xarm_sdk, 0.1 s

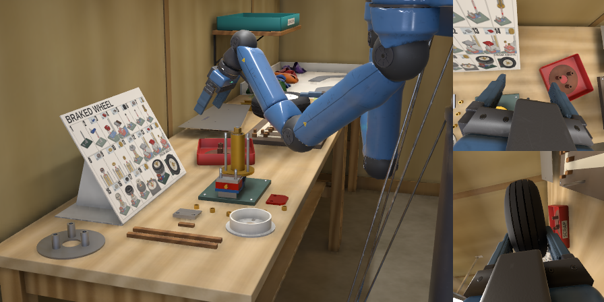R 334 -492 162, 100 5 0, 0 0 -100, 68. L 589 -167 217, 51 -17 -85, -31 -95 0, 92. Camera 179 1456 556, 21 -94 -28, -98 -21 -1
right.set_servo_cartesian([334.1, -492.3, 161.9, -90.2, -0.1, -87.1])
right.set_gripper_position(613)
left.set_servo_cartesian([588.8, -167.2, 216.6, 179.8, -32.2, -18.0])
left.set_gripper_position(832)

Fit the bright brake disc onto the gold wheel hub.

right.set_servo_cartesian([333.7, -491.7, 164.5, -88.6, -0.2, -87.0])
right.set_gripper_position(521)
left.set_servo_cartesian([598.8, -112.5, 216.2, 179.8, -32.2, -11.5])
